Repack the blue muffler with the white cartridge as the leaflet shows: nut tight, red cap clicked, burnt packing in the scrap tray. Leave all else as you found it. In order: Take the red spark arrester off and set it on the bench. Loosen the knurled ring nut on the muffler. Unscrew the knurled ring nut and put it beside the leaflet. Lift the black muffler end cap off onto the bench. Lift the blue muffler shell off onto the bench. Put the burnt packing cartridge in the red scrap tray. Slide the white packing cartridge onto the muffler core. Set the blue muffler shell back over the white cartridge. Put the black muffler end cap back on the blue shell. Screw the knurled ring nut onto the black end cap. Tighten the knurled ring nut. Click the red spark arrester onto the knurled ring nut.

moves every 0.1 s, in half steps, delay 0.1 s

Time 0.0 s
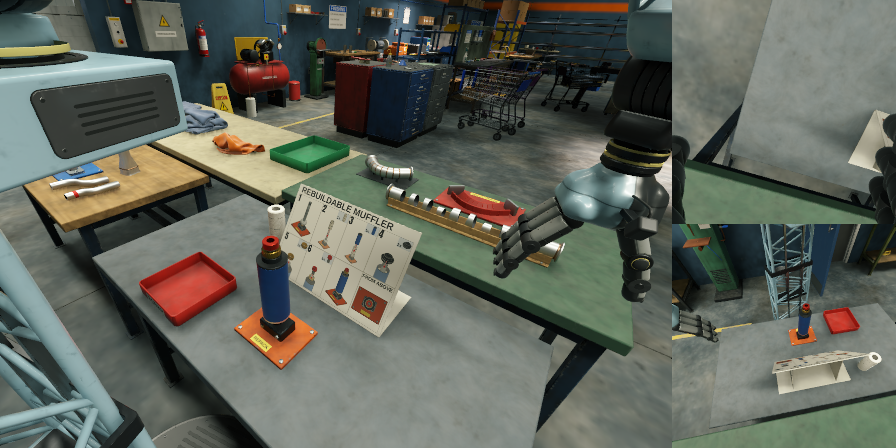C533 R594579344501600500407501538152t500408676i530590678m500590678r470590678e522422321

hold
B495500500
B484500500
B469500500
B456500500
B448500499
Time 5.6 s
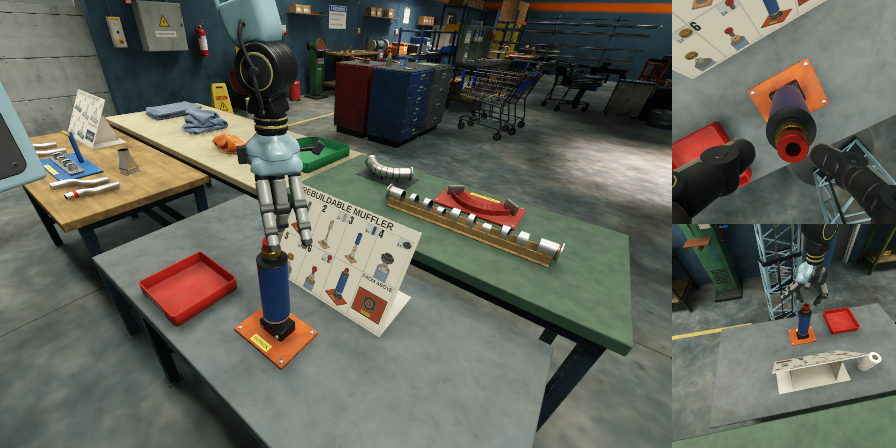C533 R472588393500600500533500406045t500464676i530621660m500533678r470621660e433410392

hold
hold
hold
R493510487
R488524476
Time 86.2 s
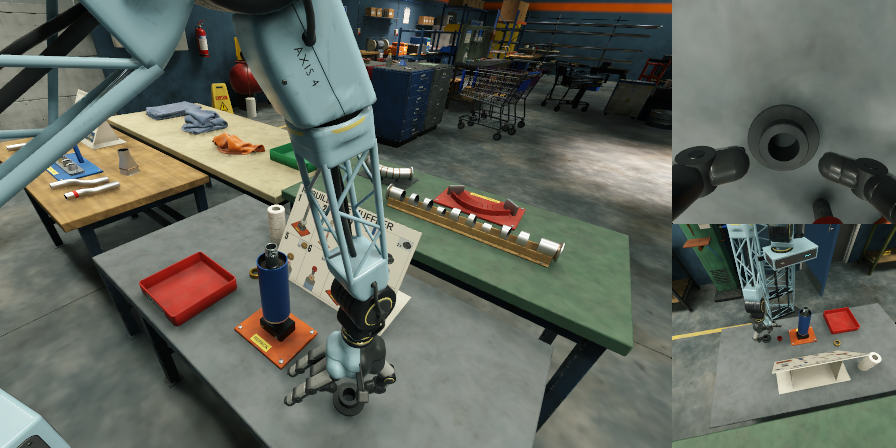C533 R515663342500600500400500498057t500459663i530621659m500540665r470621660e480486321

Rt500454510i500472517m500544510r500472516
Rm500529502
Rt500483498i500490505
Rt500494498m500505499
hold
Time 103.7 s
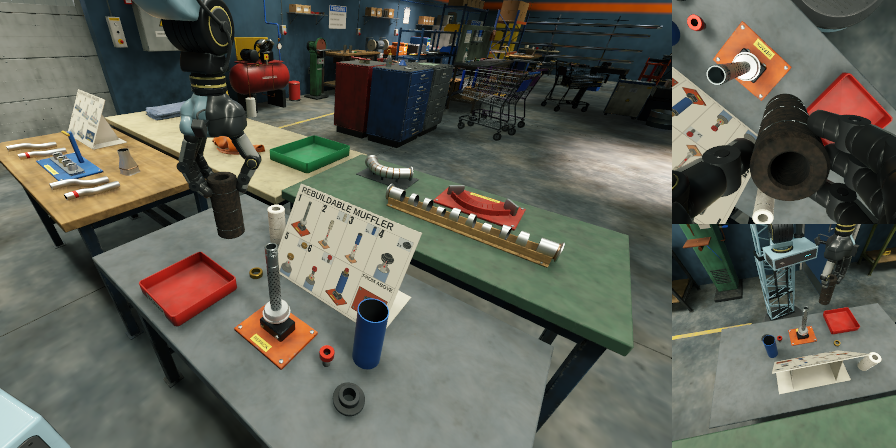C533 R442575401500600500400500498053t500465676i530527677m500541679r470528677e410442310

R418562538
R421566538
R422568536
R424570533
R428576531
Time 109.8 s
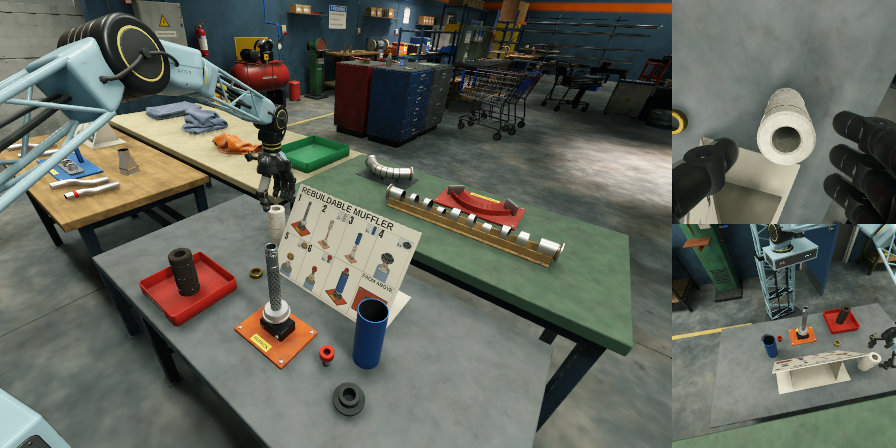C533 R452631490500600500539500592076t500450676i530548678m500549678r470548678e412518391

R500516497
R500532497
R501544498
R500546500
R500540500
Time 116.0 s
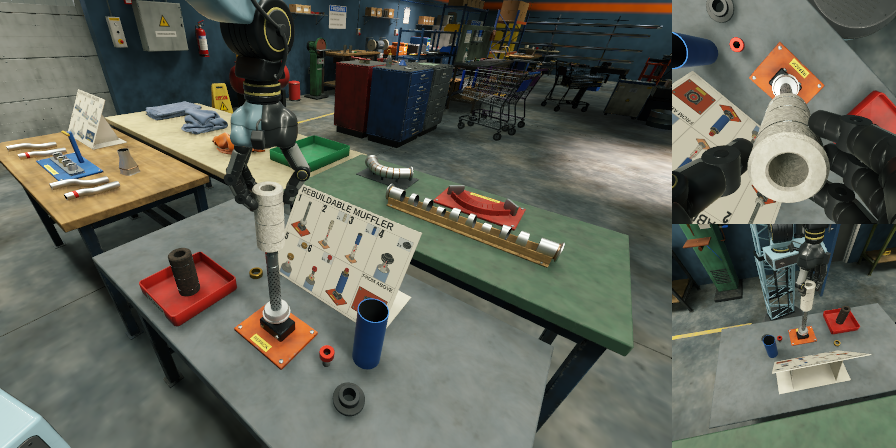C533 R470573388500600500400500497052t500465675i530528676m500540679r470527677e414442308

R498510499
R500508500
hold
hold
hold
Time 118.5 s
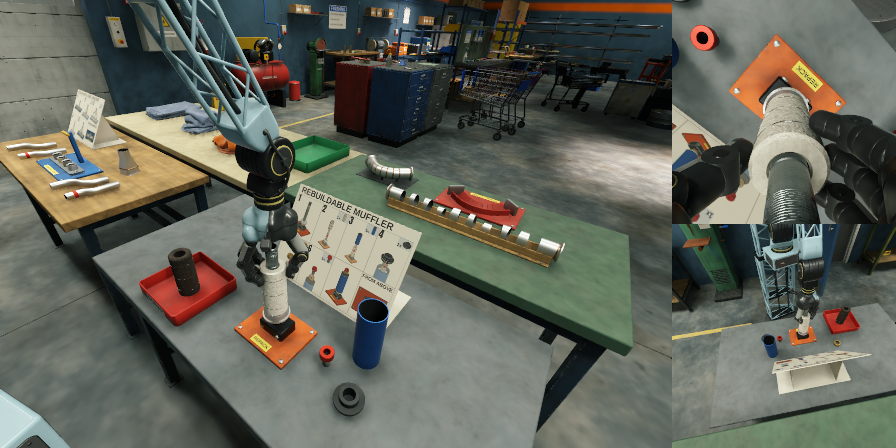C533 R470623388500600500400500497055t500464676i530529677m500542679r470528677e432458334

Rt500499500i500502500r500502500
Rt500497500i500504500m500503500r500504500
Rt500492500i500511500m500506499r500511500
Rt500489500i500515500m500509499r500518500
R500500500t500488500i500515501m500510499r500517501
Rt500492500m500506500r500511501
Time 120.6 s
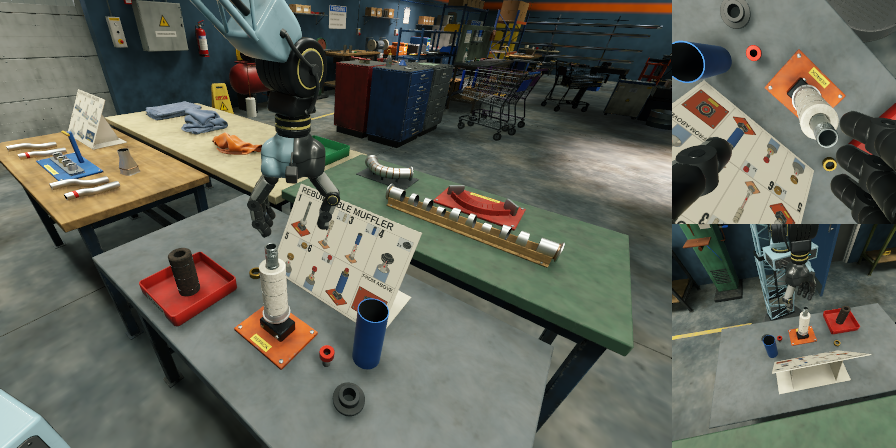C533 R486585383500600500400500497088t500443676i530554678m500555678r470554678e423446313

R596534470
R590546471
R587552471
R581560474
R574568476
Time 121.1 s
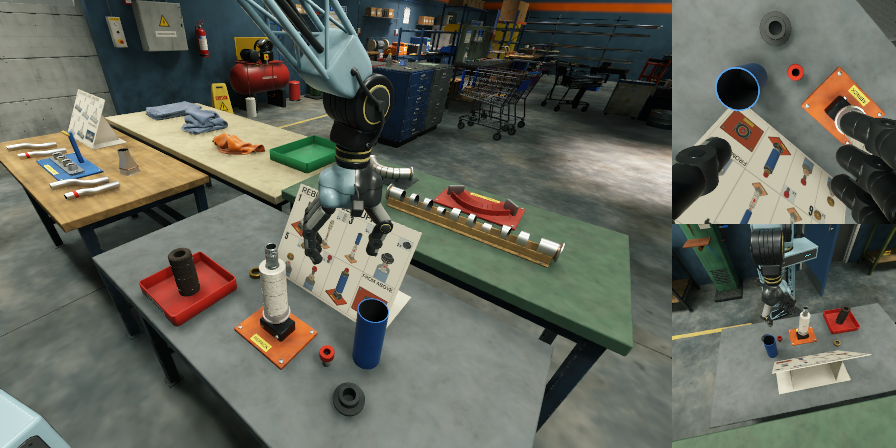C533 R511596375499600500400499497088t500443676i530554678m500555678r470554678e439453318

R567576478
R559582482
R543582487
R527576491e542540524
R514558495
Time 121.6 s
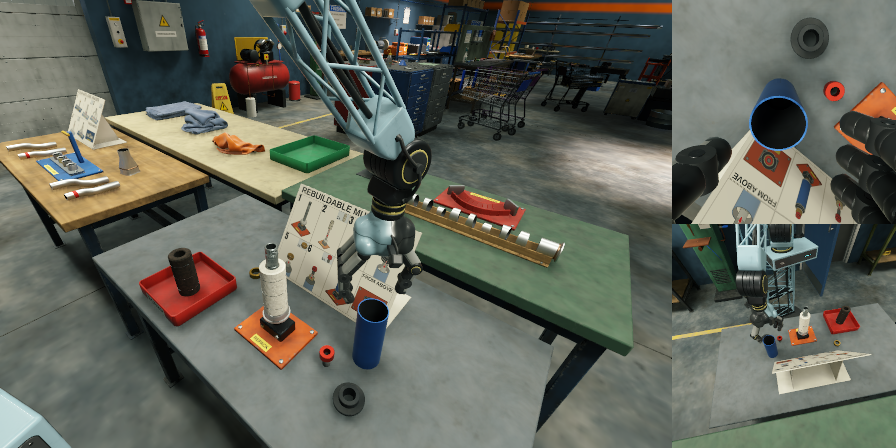C533 R526617370499600499400499497088t500443676i530554678m500555678r470554678e457466324

R504538498
R500518500
hold
hold
hold
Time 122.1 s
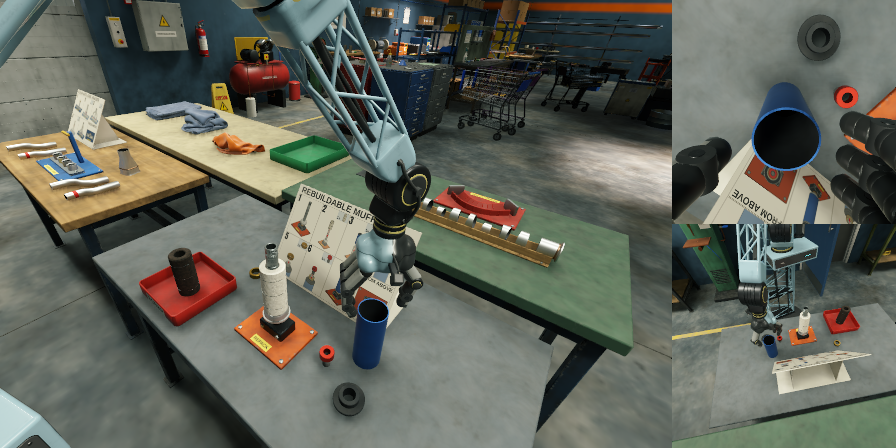C533 R527624370500600500400500497088t500443676i530554678m500555678r470554678e461471327

R500516500
R502532501
R502544501
R502546501
R500540500
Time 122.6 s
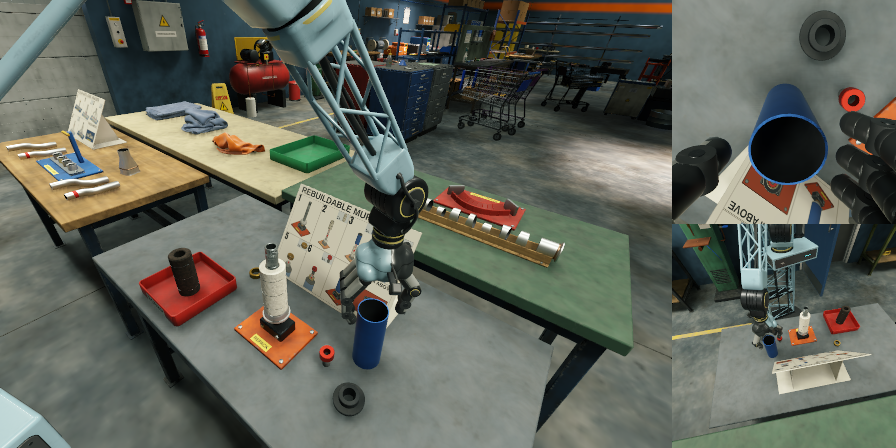C533 R528631370500600500400500497088t500443676i530554678m500555678r470554678e464474329

R500530500t500502500i500498500m500498500r500498500
R501518498t500506500i500495500m500495500r500495500
R501508498t500509500i500491500m500492500r500491500
R498502499t500511500i500489500m500489500r500489500
Rt500512500i500488500m500488500r500489500
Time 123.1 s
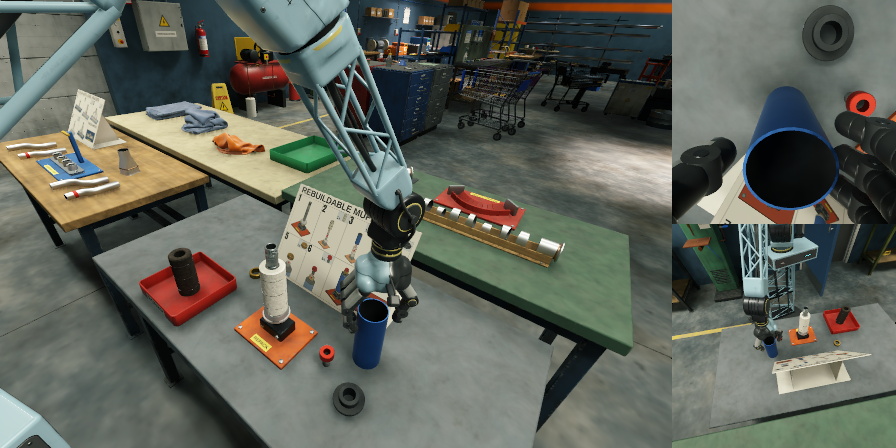C533 R528637370500600500400500497077t500449676i530548678m500550678r470549678e467478330

Rt500512500i500488500m500501500r500489500
Rt500503500i500488500r500488500
Ri500500499m500496500r500500499
Rt500505499i500500499m500488499r500500499
Rt500512498i500498499r500498499
Rt500515497r500496499
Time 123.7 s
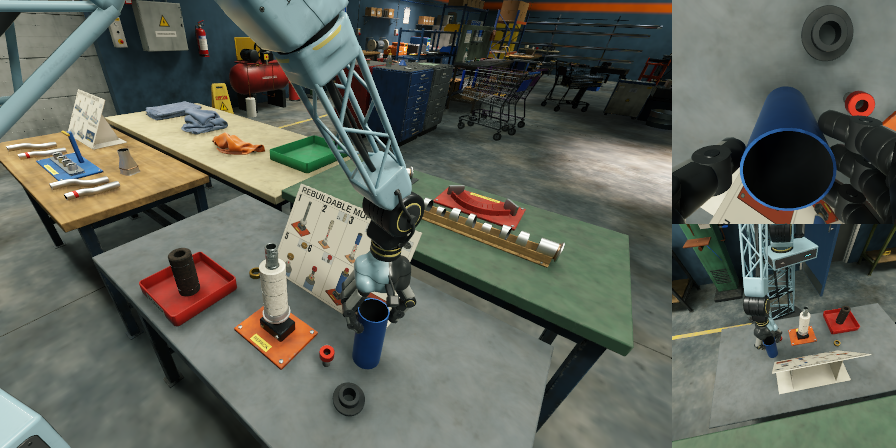C533 R528637370500600500400500497066t500456676i530537678m500546678r470538678e467478330

R500498500t500516496i500494499m500488498r500494499
R500486500t500515497m500486498
R500466500
R494436501e467464487
R489412504
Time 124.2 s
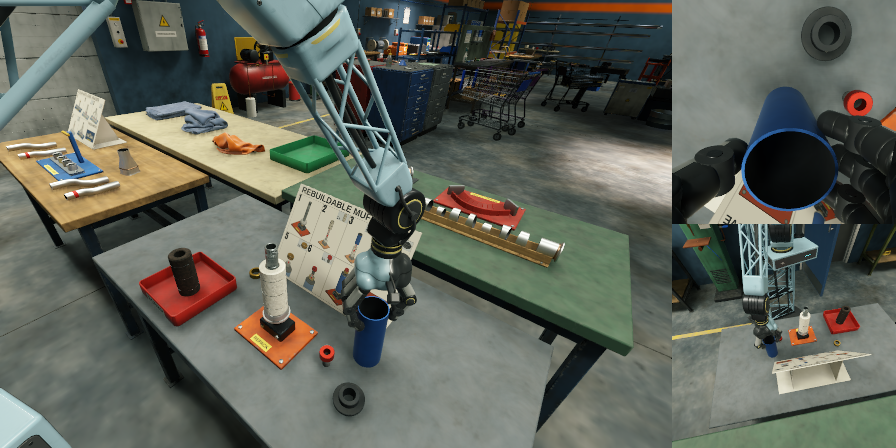C533 R528634370500600500400500497064t500459675i530535677m500547678r470536677e466476329

R480398507
R473394509
R464394510
R457398513
R452400516
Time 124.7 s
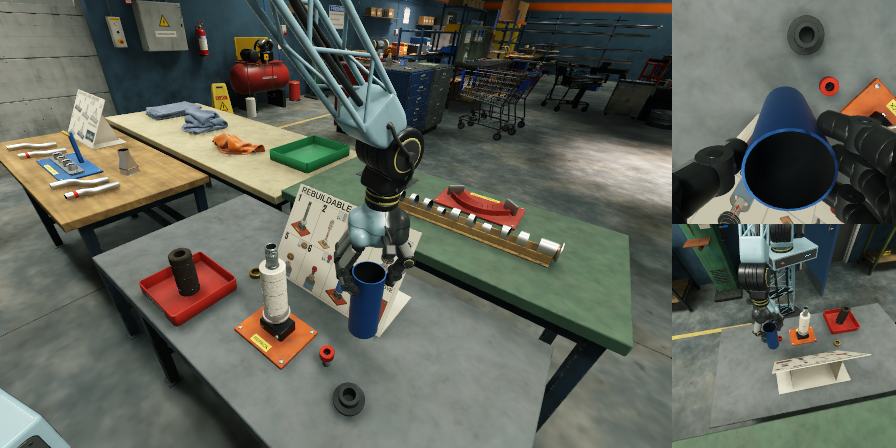C533 R522608372501600500400501497064t500459675i530535677m500547678r470536677e451461322

R448402518e433456476
R443406519e431460475
R439408521
R436412521
R433414522
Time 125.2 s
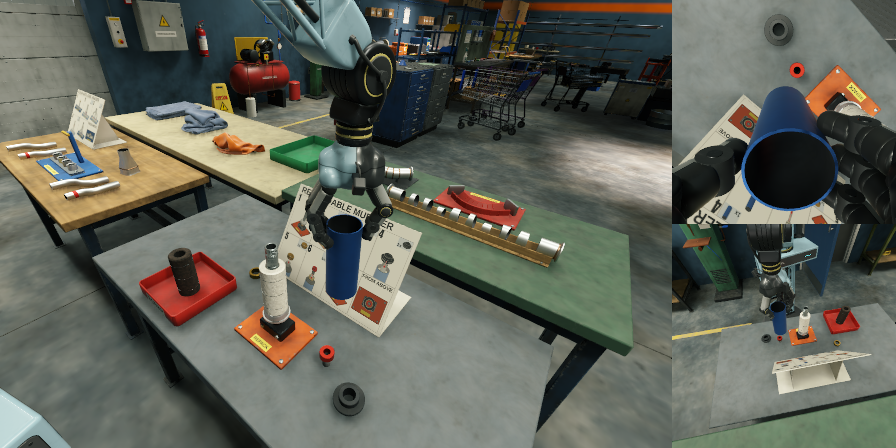C533 R507582376501600500400501497064t500459675i530535677m500547678r470536677e433449314

R427418522
R425422523
R419428524
R414438527
R417460527
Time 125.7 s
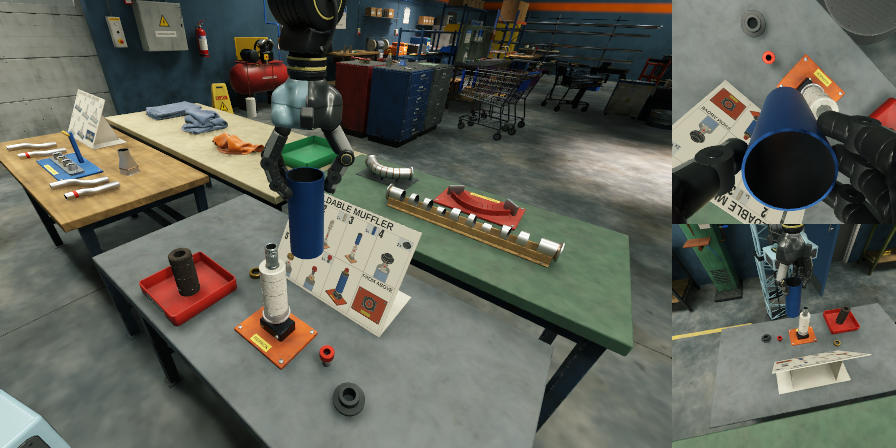C533 R487561382501600500400501497064t500459675i530535677m500547678r470536677e417442304

R426488524
R447528517
R467560510
R485578506
R496576502
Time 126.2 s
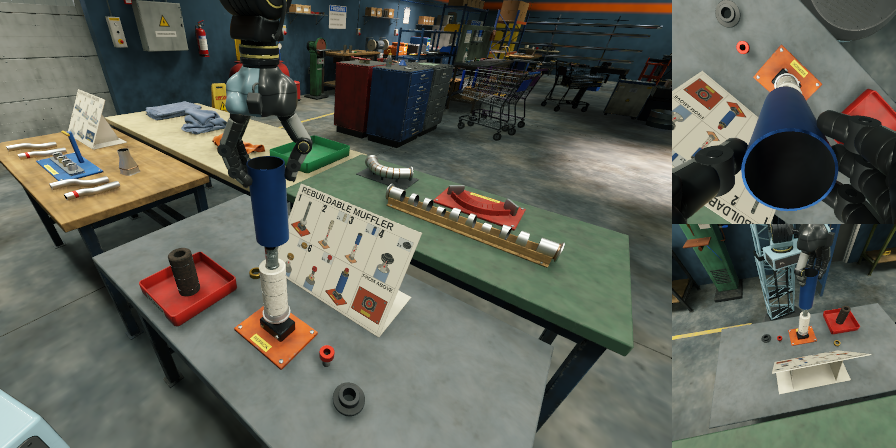C533 R470562387500600500400500498064t500459675i530535677m500547678r470536677e411441303

R500560497
R501538498
R500516500
hold
hold
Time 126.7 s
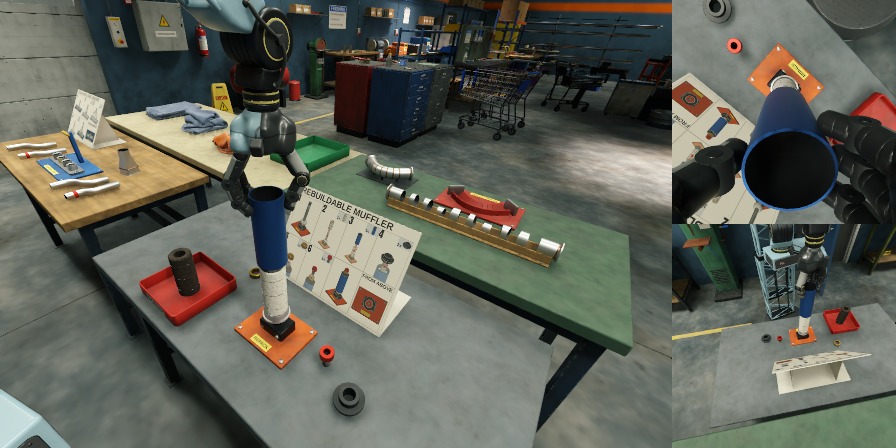C533 R470576388500600500400500497064t500459675i530535677m500547678r470536677e415443309

hold
R500504500
R501510498
R500514497
R498518499
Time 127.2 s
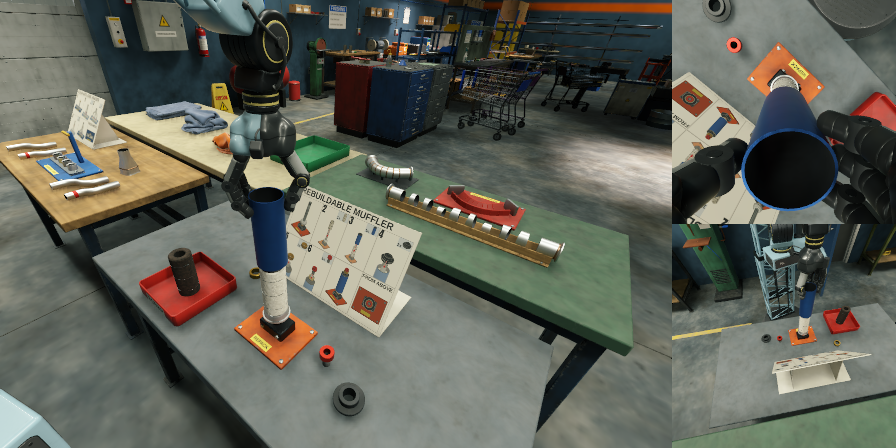C533 R470577388500600500400500497064t500459675i530535677m500547678r470536677e416443309

R498526499
R500532500
R500544500
R500554500
R500562500
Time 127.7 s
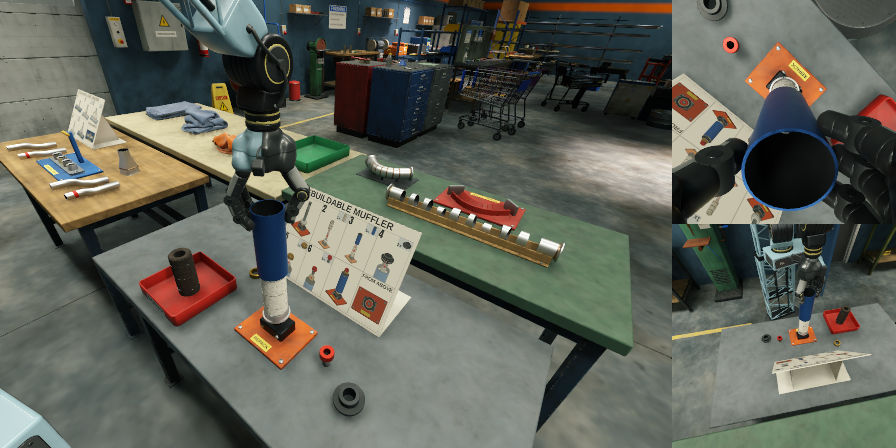C533 R469586388500600500400500497064t500459675i530535677m500547678r470536677e419445313

R500562500
R500562500
R500560500
R500560497
R500556497e516520535
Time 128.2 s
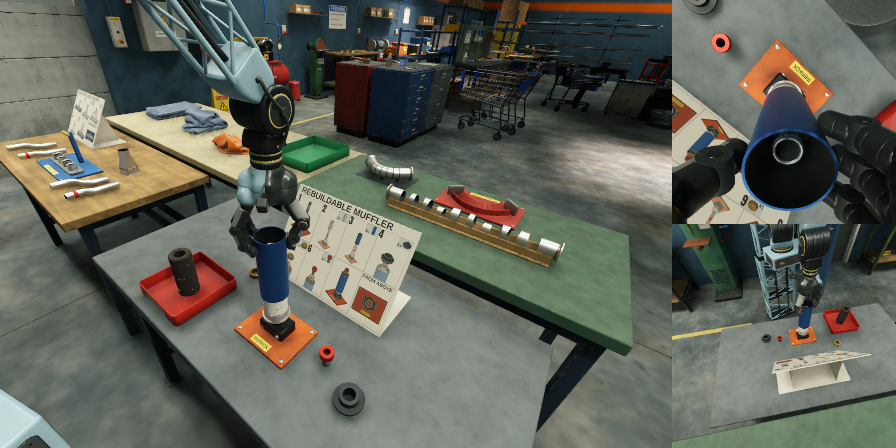C533 R470603388500600500400500497064t500459675i530535677m500547678r470536677e425450322

R498544499
R500530500
R500520500
R498516499
R500516500
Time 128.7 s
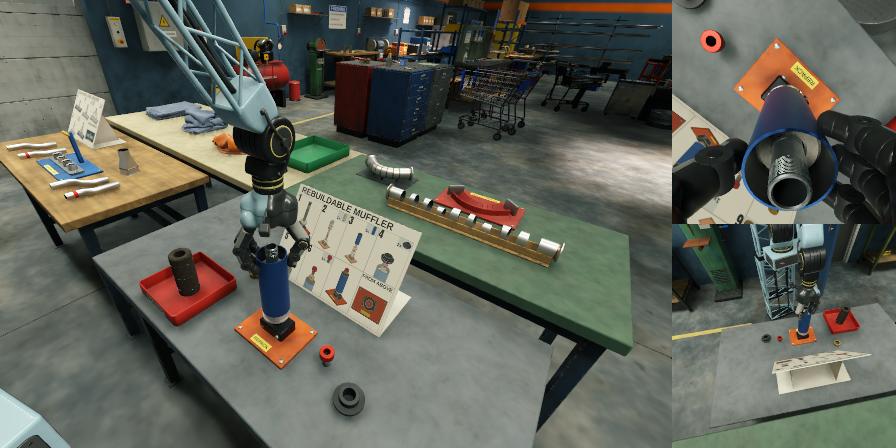C533 R470614388500600500400500497064t500459675i530535677m500547678r470536677e429454329

R500516500
R501514498
R498512499t500510499i500496500m500489499r500496500
R498506499t500504500i500499500m500496500r500499500
R500504500t500499500i500501500m500501500r500501500
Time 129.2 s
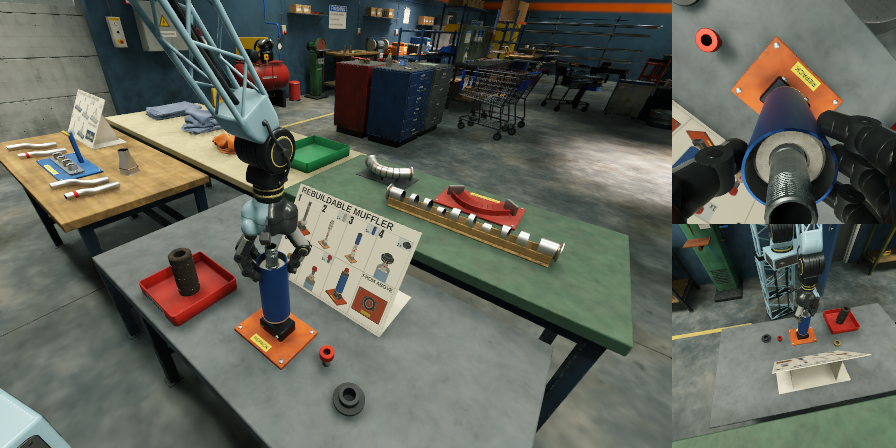C533 R470619388500600500400500497064t500459675i530535677m500547678r470536677e431456331

R500504500
Ri500502500m500501500r500502500
Rt500500499m500501500
Rt500498500i500504500m500504500r500503500
Rt500493500i500509500m500507500r500509500
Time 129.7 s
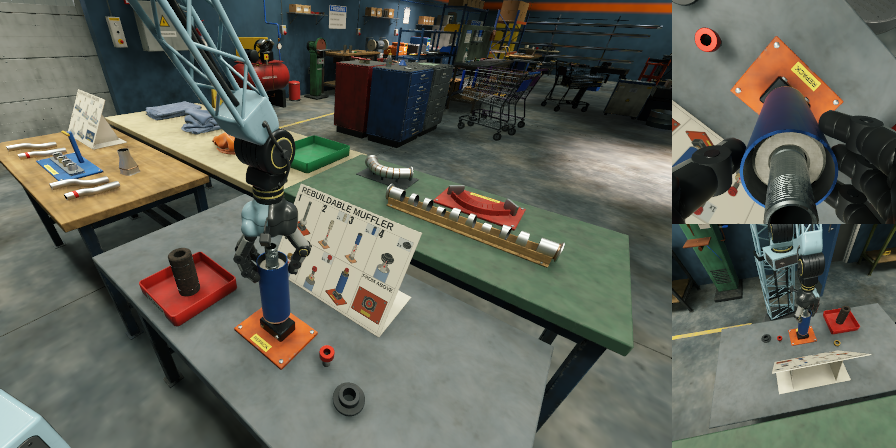C533 R470619388500600500400500497069t500457675i530537677m500549678r470538677e431456331

Rt500488500i500513500m500509500r500513500
Rt500487500i500515500m500510499r500514500
Rt500491500
R500488500t500496500m500503499
R500472500m500499500
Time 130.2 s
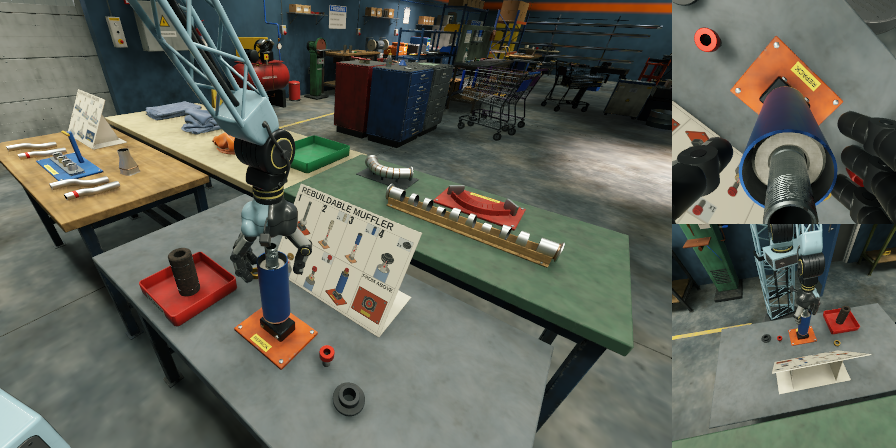C533 R469619388500600500400500497093t500444676i530553678m500560678r470553678e431456331

R500450500
R500434500m500497500
R500430500m500497500
R500434500m500497500
R502450501m500497500
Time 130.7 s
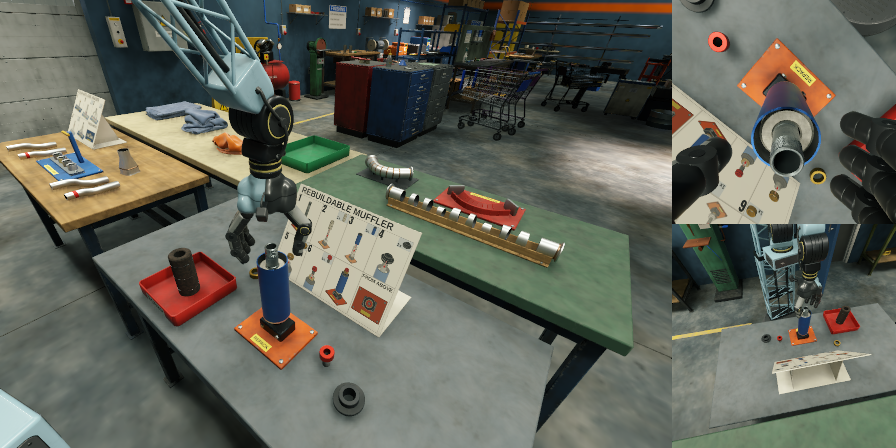C533 R469604387500600500400500497090t500444676i530554677m500557678r470554677e426451323

R502468501
R500484500
hold
hold
hold
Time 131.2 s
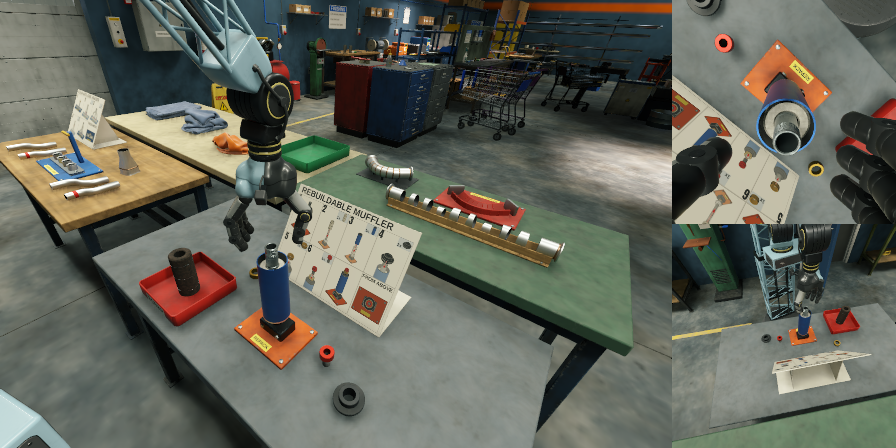C533 R469597388500600500400500497088t500444676i530554677m500555678r470554677e423448319

hold
Ri500500501r500501501
Rt500496501i500508501m500503501r500508501
Rt500489504i500523500m500514503r500524500
Rt500473503i500552491m500525502r500552491
Rt500469500i500554485m500529500r500554485
Rt500478498i500540483m500522497r500540483
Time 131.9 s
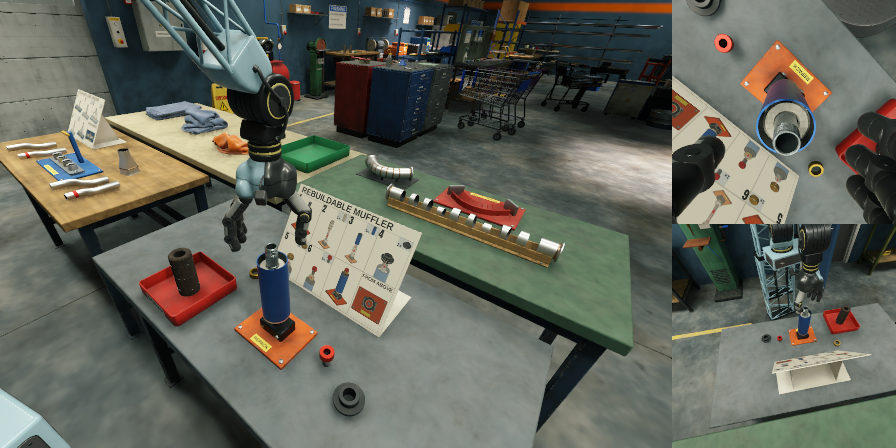C533 R469597388500600500400500497113t500433679i530579678m500569680r470579678e423448319

Rt500488498m500511498
Rt500492498i500512490m500504499r500512490
Rt500495498
Rt500499499m500499500
R502488494t500504499m500495500
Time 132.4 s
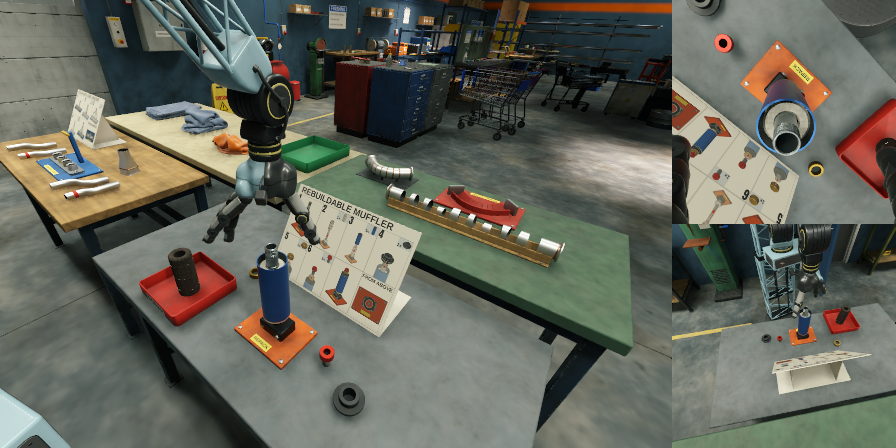C533 R469597388500600500400500497152t500408677i530622659m500591678r470622659e423448319

R504472488t500507499m500492500
R515474464t500509500m500490500
R526486439t500510500m500490500
R540510422t500510500m500490500
R548528418t500508499m500489499
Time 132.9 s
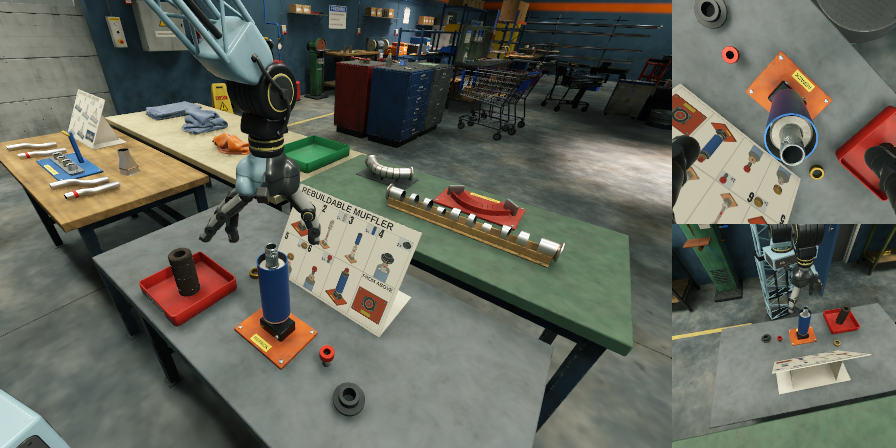C533 R473593380500600500400500497137t500418676i530624657m500579679r470624657e421445313

R551546423t500506499m500489499
R553554430t500506500m500490500
R556560437t500507500m500490500
R556564440t500508500m500489500e552524517
R557570448t500509500m500488500
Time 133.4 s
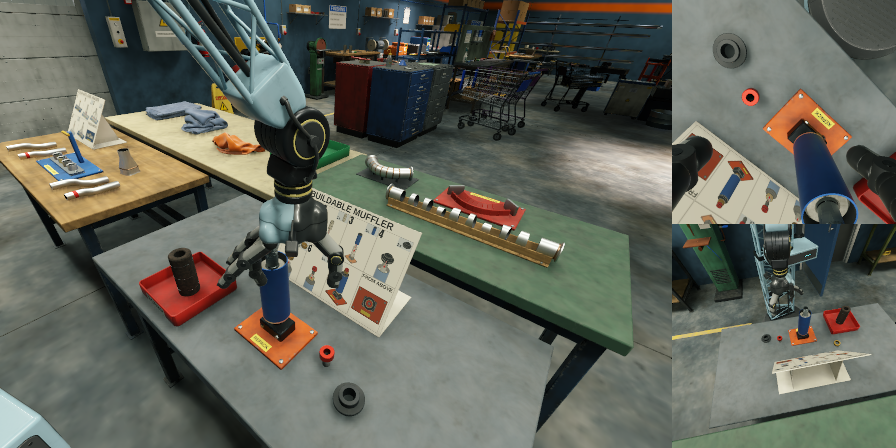C533 R487605360500600500400500497111t500428676i530624657m500563678r470624657e431448311

R558572454t500509500m500488500
R559576459t500509500m500488497
R555580464t500509500m500488491
R550584471t500509500m500489487
R549588475t500509500m500496493
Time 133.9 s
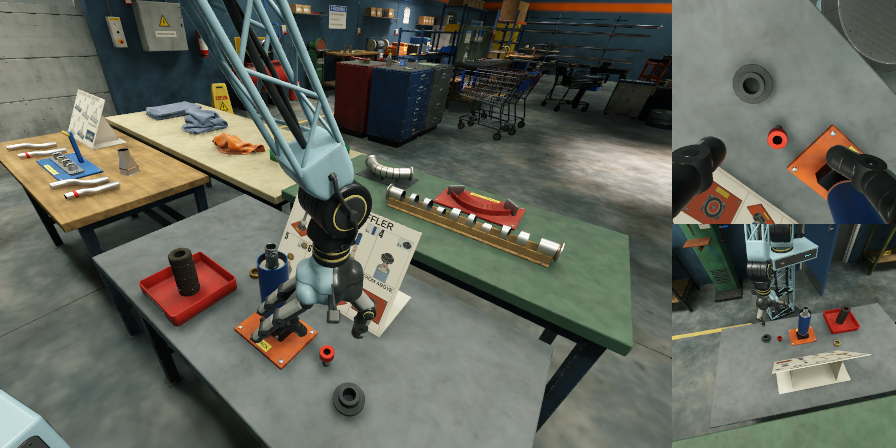C533 R502626348499600500400499497080t500440676i530624657m500544675r470624657e451458315

R544592478t500509499m500496492
R539594482t500510495
R527590488t500511490e570566508
R518580493t500511485
R510560497t500508492i500500501m500498499r500500501
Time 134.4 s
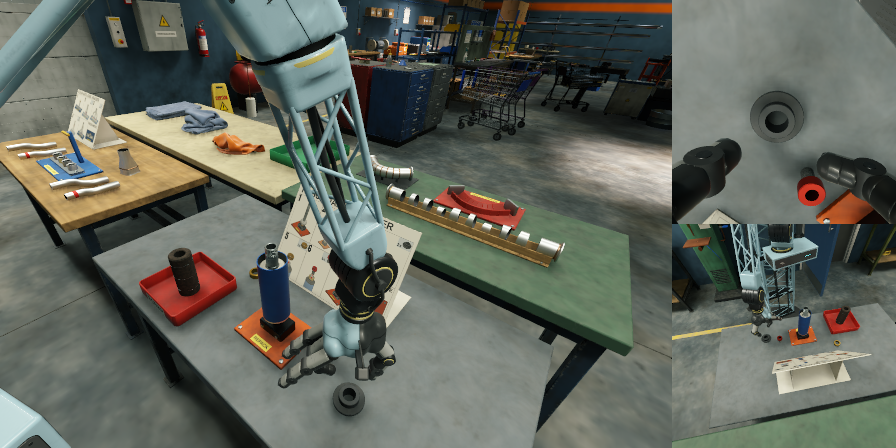C533 R513650342499600499400499497058t500454672i530624657m500535662r470624657e472476319

R504540501t500504502i500498502m500493498r500498502
R500520500t500497503i500500501m500500499r500500501
Rt500500496m500502500
Ri500504496r500504496
Rr500504496
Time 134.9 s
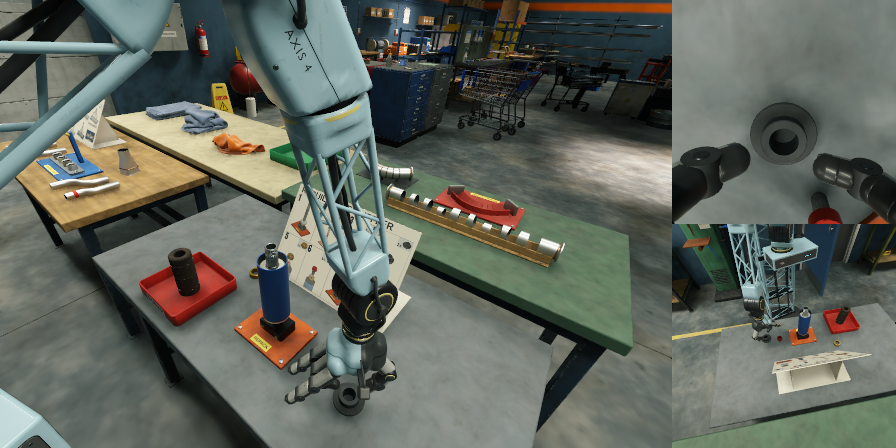C533 R515660342500600500400500497049t500461665i530622660m500533661r470622660e478484321

hold
R500512500t500500499i500504496
R499526502r500504496
R499538502
R499542502
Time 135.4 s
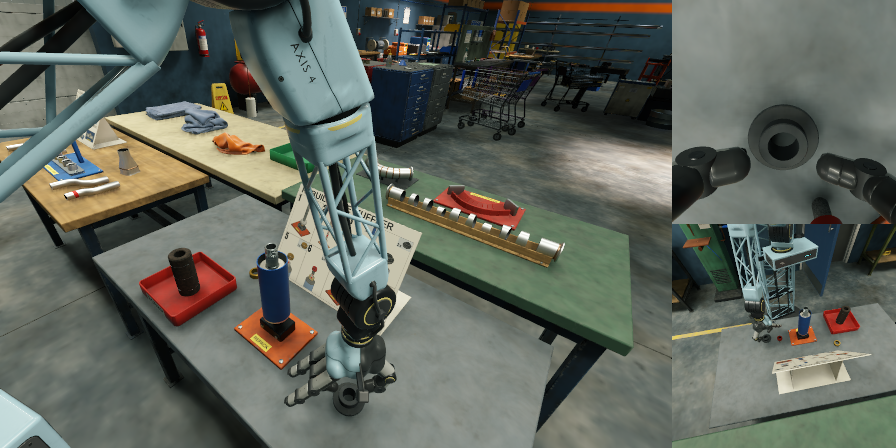C533 R515664342500600500400500497049t500462659i530622660m500535661r470622659e480486321

R500538500
R500530500t500501499i500503497m500499499r500503497
R500518500t500505499m500496499
Rt500508499m500492499
R498504499t500509500m500495500
